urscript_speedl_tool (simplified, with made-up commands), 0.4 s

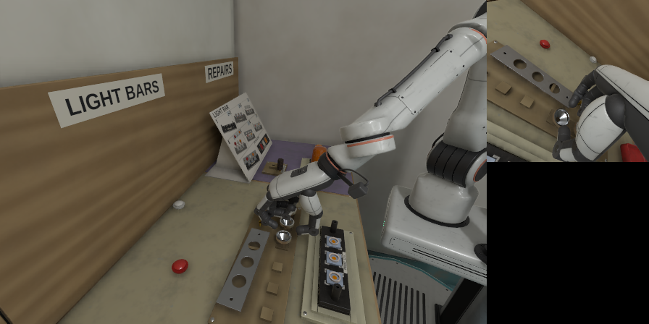R 107 419 442, 1 100 -1, -95 1 32, 25, tips 24 34 155, 24 99 156, 8 62 105, -14 57 94, -30 55 85. Base. Camera 471, 0 45 89, 100 0 0

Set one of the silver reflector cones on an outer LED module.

speedl(in_tool([0.001, 0.013, 0.034, 0.00, 0.00, 0.00]), a=5)
rq_move(208)
set_thumb([0.000, 0.000, 0.000])
set_index([0.000, 0.000, 0.000])
set_middle([0.000, 0.000, 0.000])
set_ring([0.000, 0.000, 0.000])
set_little([0.000, 0.000, 0.000])
set_base([0.000, 0.000, 0.000])
